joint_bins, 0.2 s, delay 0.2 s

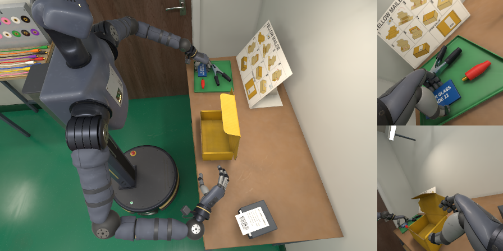R joints -8 42 3 86 138 -63 -39, 445 -286 1021, 0 96 -27, 91 11 39, 70, tips 15 4 124, 21 90 125, 4 89 125, -13 90 121, -27 92 108. L joints 14 63 -37 88 51 -33 16, 514 435 869, 2 3 -100, -99 11 -2, 50, tips 15 -10 124, 21 -74 125, 4 -75 125, -12 -73 122, -28 -72 109. Torso joints 829. Base. Camera 360 -575 1901, 2 51 -86, 99 -10 -4

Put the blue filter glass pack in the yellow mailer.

127 128 129 128 129 127 127 186 128 128 128 128 128 128 128 128 128 128 128 128 128 128 128 128 139 135 153 123 111 145 92 128 128 128 128 128 128 128 128 128 128 128 128 128 128 128 128 128 128 128
